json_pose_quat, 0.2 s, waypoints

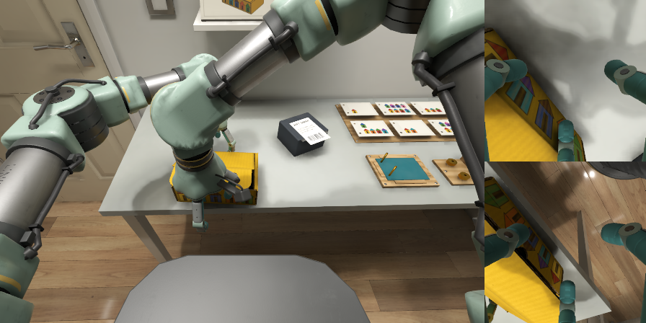R 360 75 124, 7 0 -100, -46 89 -3, 77, tips 0 -47 146, 40 23 146, -39 26 146. L 611 83 55, 5 0 -100, 100 -6 5, 83, tips 0 50 147, 43 -24 147, -43 -24 147. Base. Head 0 47. Camera 106 1 530, 68 0 -74, 0 -100 0
{"right": {"position": [0.360, 0.075, 0.124], "rotation": [0.033, -0.235, 0.971, -0.009], "gripper": 0.077, "thumb": [0.000, -0.047, 0.146], "index": [0.040, 0.023, 0.146], "middle": [-0.039, 0.026, 0.146]}, "left": {"position": [0.611, 0.083, 0.055], "rotation": [0.018, 0.727, 0.686, 0.020], "gripper": 0.083, "thumb": [0.000, 0.050, 0.147], "index": [0.043, -0.024, 0.147], "middle": [-0.043, -0.024, 0.147]}, "base": [0.000, 0.000, 0.000], "head": [0.000, 0.821]}

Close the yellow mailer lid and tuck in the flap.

{"right": {"position": [0.385, 0.073, 0.110], "rotation": [0.034, -0.232, 0.972, -0.011], "gripper": 0.078, "index": [0.041, 0.023, 0.146], "middle": [-0.041, 0.024, 0.146]}, "left": {"position": [0.610, 0.083, 0.055], "rotation": [0.018, 0.727, 0.686, 0.019], "gripper": 0.085, "index": [0.043, -0.025, 0.147], "middle": [-0.044, -0.025, 0.146]}, "head": [-0.002, 0.821]}
